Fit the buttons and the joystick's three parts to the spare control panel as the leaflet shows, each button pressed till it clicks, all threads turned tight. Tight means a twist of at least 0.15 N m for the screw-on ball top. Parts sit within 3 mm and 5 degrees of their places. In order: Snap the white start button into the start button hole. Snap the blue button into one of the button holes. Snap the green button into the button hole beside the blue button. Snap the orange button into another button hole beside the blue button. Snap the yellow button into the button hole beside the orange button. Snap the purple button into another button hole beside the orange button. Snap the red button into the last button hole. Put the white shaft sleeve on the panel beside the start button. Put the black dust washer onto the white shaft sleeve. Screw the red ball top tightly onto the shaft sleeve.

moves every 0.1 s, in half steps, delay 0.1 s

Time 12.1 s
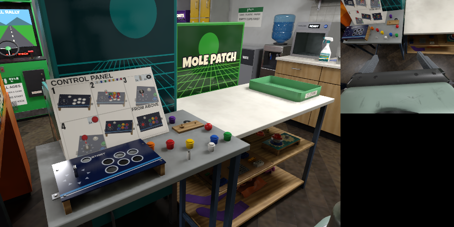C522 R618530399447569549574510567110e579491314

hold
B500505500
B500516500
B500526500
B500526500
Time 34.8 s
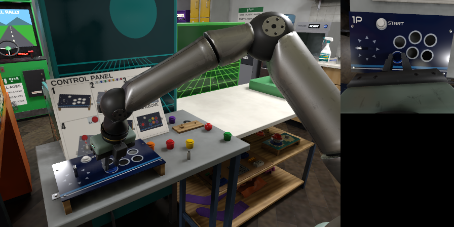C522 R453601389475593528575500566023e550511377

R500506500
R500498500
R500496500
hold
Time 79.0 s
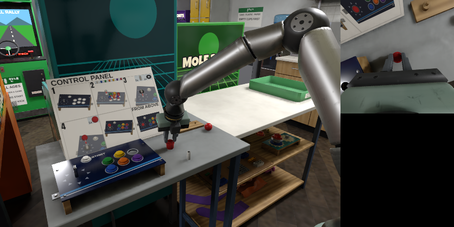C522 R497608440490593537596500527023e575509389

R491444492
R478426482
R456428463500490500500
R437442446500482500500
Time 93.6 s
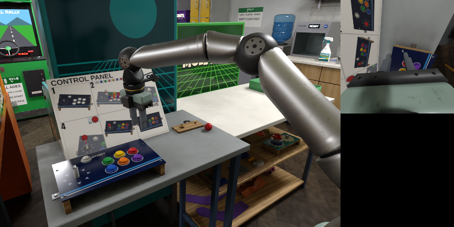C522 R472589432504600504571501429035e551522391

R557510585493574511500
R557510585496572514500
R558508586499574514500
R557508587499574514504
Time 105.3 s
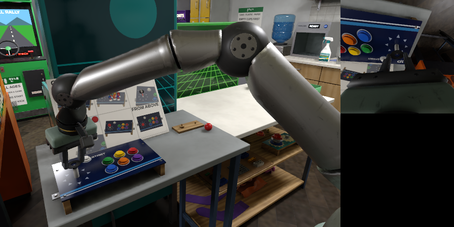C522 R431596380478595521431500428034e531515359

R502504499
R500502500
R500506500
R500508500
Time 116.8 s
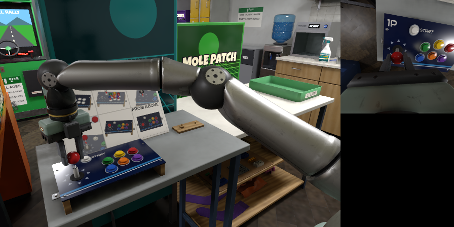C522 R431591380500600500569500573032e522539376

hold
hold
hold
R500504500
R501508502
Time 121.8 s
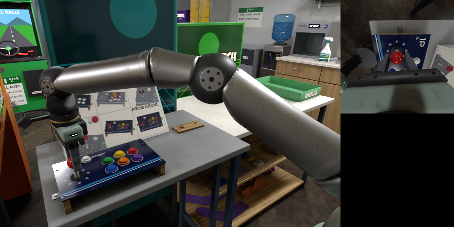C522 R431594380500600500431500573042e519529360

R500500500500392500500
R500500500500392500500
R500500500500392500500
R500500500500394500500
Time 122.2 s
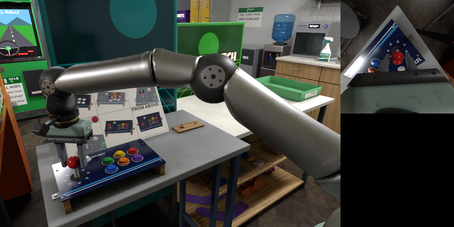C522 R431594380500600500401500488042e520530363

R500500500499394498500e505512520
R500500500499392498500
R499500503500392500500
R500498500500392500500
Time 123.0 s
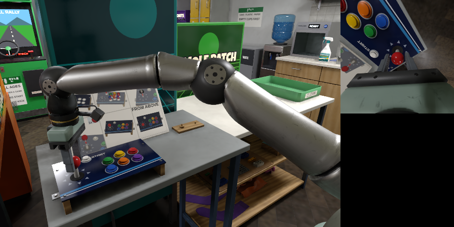C522 R431594380500600500510500401042e521533369

R500500500500392500500e503514517
R500500500500392500500
R498502501500392500500
R499498498500394500500
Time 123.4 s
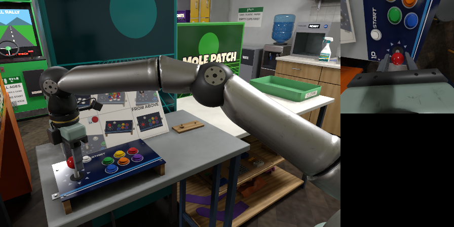C522 R431594380500600500581500441042e522535372

R500500500500394500500
R501502502500392500500
R500500500500392500500
R499500498500392500500e502514515
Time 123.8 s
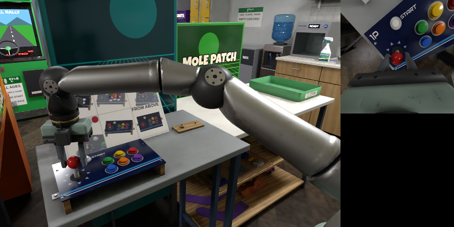C522 R431594380500600500598500519042e522537374

R500500500500392500500
R501500502500400500500
R499498498500438500500
hold
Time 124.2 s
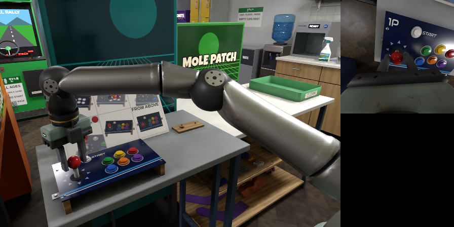C522 R431594380500600500556500583042e522540377

R500502500500498500500
R500502500500500500482
R500500500
hold
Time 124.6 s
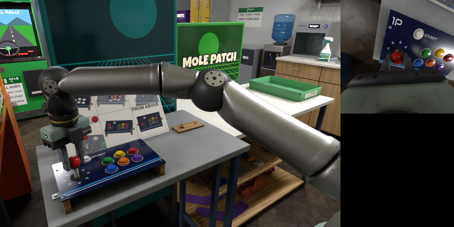C522 R431594380500600500555500584032e522540377

hold
hold
R501500502500500500490
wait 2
R501500502500546500500
R501500502500592500500
R501500502500608500500
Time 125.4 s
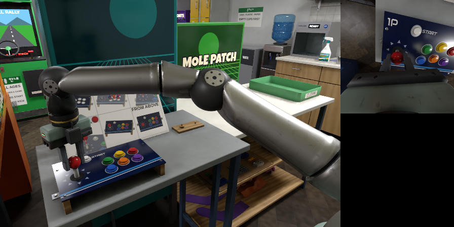C522 R431594380500600500580500560032e522539376

R501500502500610500500e501492493
R501500502500610500500
R501500502500608500500
R501500502502608499500
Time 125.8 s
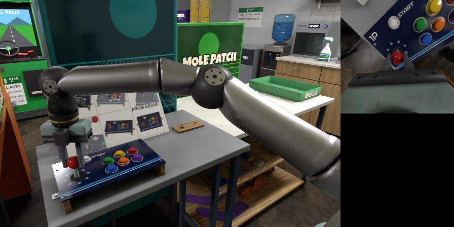C522 R431594380500600499598500482032e522537374

R501500502502608499500
R501500502502608499500e501494493
R501500502502608499500
R501500502500608500500
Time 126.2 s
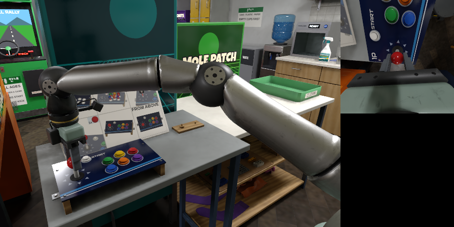C522 R431594380500600500561500421032e521535372

R501500502500608500500
R501500502500608500500
R501500502500608500500
R501500502500608500500
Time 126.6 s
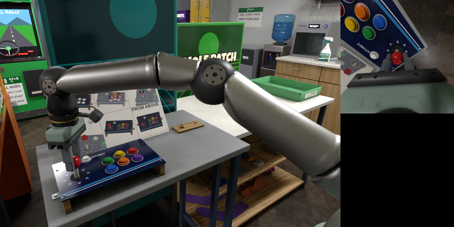C522 R431594380500600500473500404032e521532368

R501500502500608500500
R501500502499608498500e497498490
R501500502499608498500
R501500502500608500500
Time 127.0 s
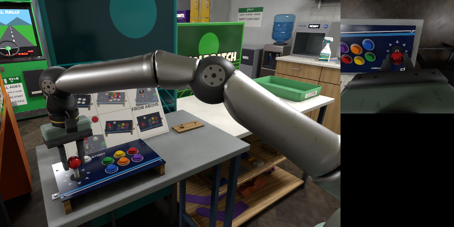C522 R431594380500600499416500446032e521531366

R501500502502608499500
R501500502502608499500
R501500502502608499500
R501500502500608500500
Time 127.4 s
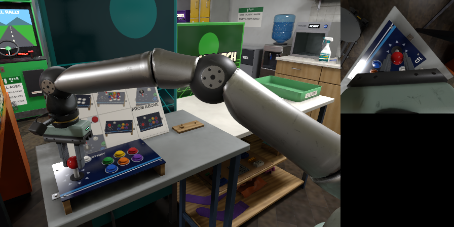C522 R431594380500600499407500536032e520530361

R501500502500608500500e499496489
R501500502502608499500
R501500502502600499500
R501500502500562500500
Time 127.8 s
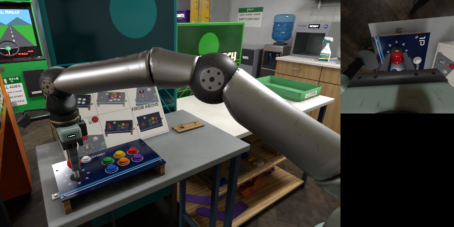C522 R431594380500600500453500588032e519529359

R501500502500522500500
hold
hold
R501500502500498500511
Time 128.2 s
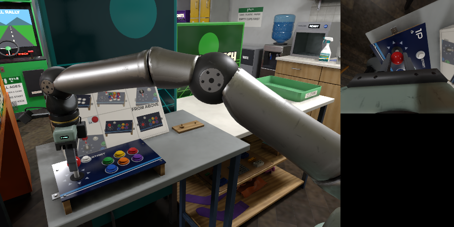C522 R431595380499600500470500596032e519528358

hold
hold
hold
R499500498500492500500
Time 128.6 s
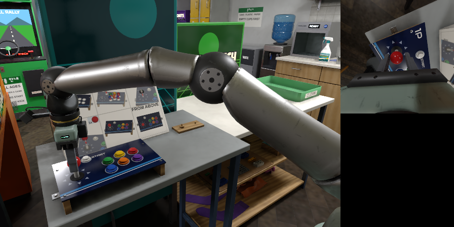C522 R431594380499600500470500595043e519528358

R499500498500454500500
R500500500502412499500
R500502500500394500500
R500502500500392500500
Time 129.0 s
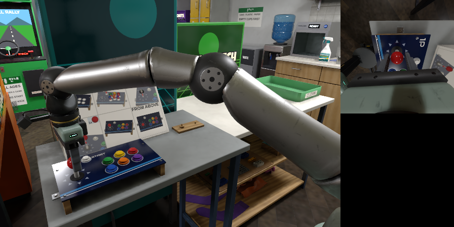C522 R431594380500600500431500573043e519529359

R500500500500392500500
R500498500500392500500e503508521
R500500500500392500500
R500500500500394500500
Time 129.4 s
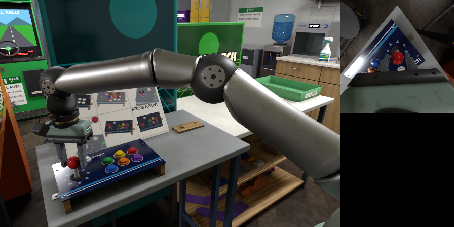C522 R431595380500600500400500498043e520530363

R499500498500392500500
R501500502500392500500
R501500502500392500500
R500500500500392500500
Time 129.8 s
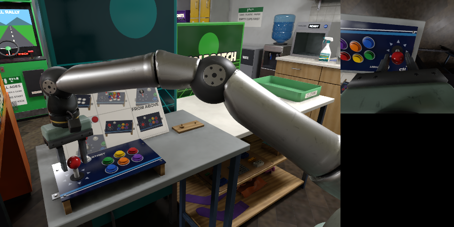C522 R431595380500600500434500425043e521531366

R500500500502392499500e501512518
R500500500502392499500
R500500500500392500500
R499500498500392500500
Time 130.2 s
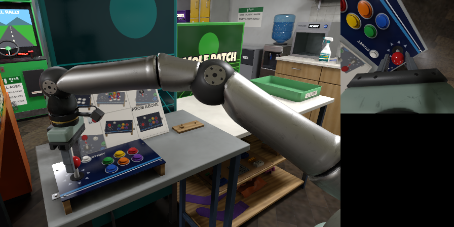C522 R431595380500600500511500401043e521533370

R500500500500392500500
R500502500500394500500
R500500500500394500500
R499500498500392500500
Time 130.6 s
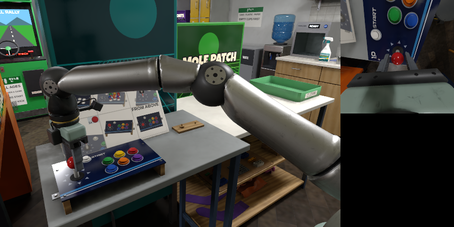C522 R431595380500600500580500440043e522535372

R500500500500392500500e500514516
R501500502500392500500
R501500502500392500500
R499500498500392500500
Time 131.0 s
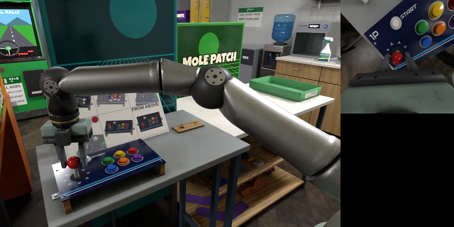C522 R431594380500600500596500529043e522538375

R500502500500394500500
R500502500500400500500
R500498500500438500500
R500498500500478500500
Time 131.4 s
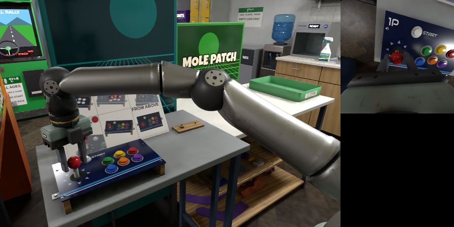C522 R432595380500600500558500581043e522540377

R500500500
R500500500500502500481
hold
hold
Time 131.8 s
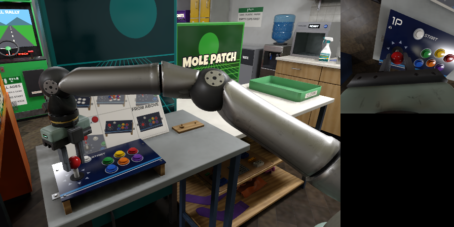C522 R431595380500600500555500583033e522540377

hold
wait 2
R501500502500546500500e501500502
R501500502500592500500
R501500502502606499500
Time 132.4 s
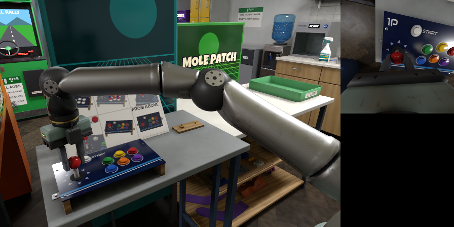C522 R431595380500600500573500568033e522540377

R501500502502608499500
R501500502500610500500
R501500502500610500500e501492493
R501500502502608499500
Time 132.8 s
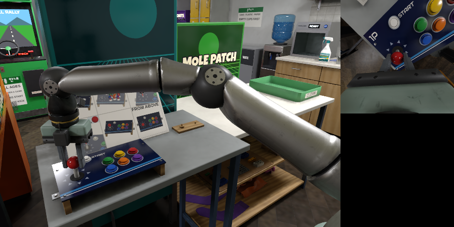C522 R431595380500600500598500481033e522537374

R501500502502608499500
R501500502500608500500
R501500502500608500500
R501500502500608500500
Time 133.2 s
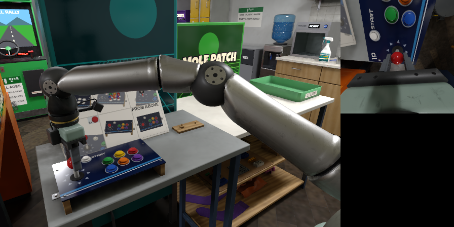C522 R431595380500600500561500421033e522535372

R501500502499608498500e498496492
R501500502499608498500
R501500502499608498500
R501500502500608500500
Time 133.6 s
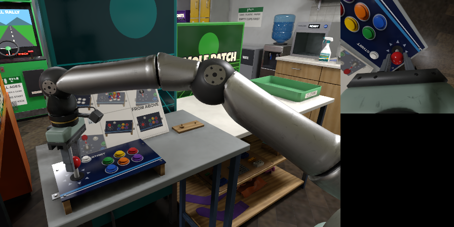C522 R431595380500600500483500401033e521533369

R501500502500608500500
R501500502500608500500
R501500502500608500500
R501500502500608500500e498496492
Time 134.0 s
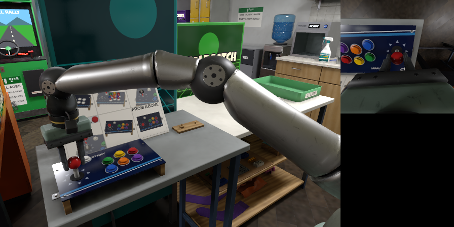C522 R431595380500600500411500455033e520531365

R501500502500608500500
R501500502500608500500
R501500502500608500500
R501500502500608500500
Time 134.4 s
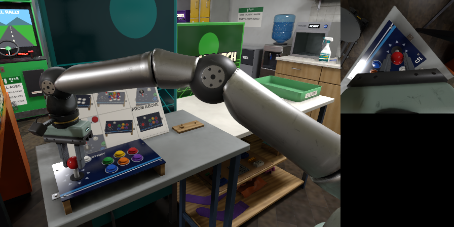C522 R431595380500600500403500526033e520530363

R501500502500608500500
R501500502502608499500
R501500502502600499500
R501500502500562500500
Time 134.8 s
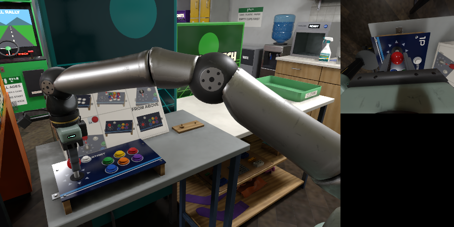C522 R431595380500600500453500588033e519529359

R501500502500522500500
hold
hold
R501500502500498500510
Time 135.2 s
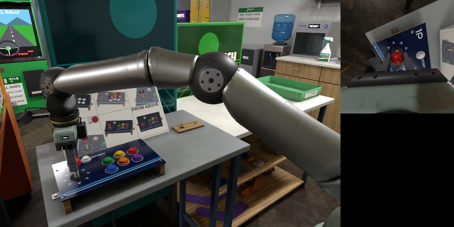C522 R431595380499600500470500595033e519528358

hold
hold
hold
R499502498500492500500
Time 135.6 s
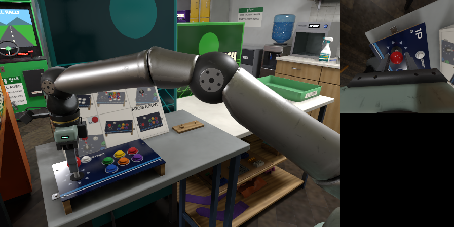C522 R431595380499600500470500595043e519528358

R499502498500454500500
R500500500500412500500e502506520
R501500502502396499500
R501500502500394500500
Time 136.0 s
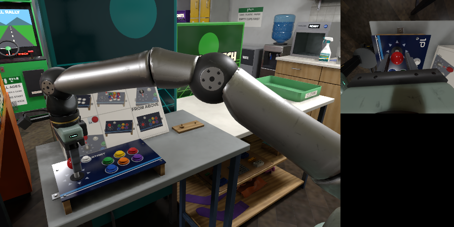C522 R431595380500600500431500573043e519529360

R499500498500392500500
R500500500500392500500
R500500500500392500500
R501500502500392500500
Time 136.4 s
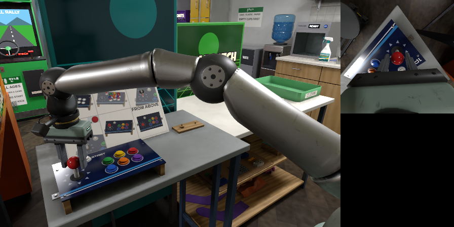C522 R431595380500600500401500488043e520530364

R500500500500392500500e502510520
R499500498500392500500
R500500500500392500500
R500500500500392500500
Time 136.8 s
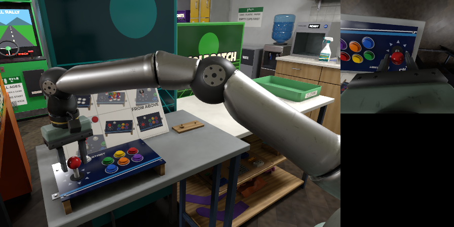C522 R431595380500600500434500425043e521532367

R500500500500392500500
R500500500500392500500
R500500500502392499500e501514518
R501500502502394499500
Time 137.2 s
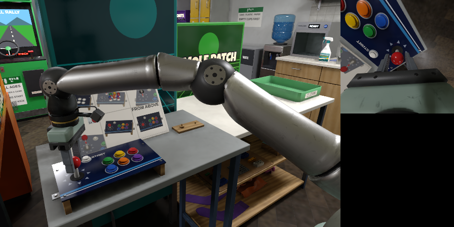C522 R431595380500600500521500402043e521534370

R500500500500394500500
R500500500500392500500
R500502500500392500500
R500500500500392500500
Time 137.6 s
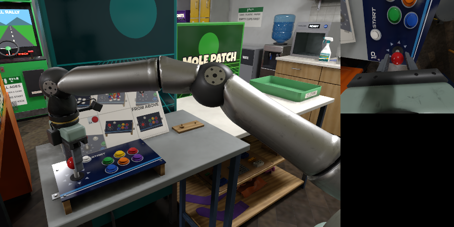C522 R431595380500600500580500440043e522536372

R500500500500392500500
R500500500500392500500
R500500500500392500500e501514513
R500500500500392500500
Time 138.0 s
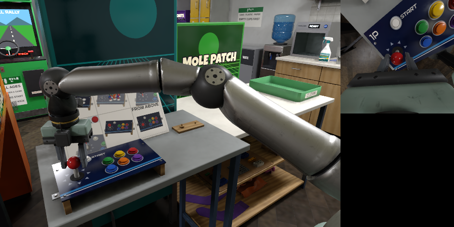C522 R431595380500600500598500519043e522537375

R498502501500392500500
R500500500500400500500
R500500500500438500500
hold
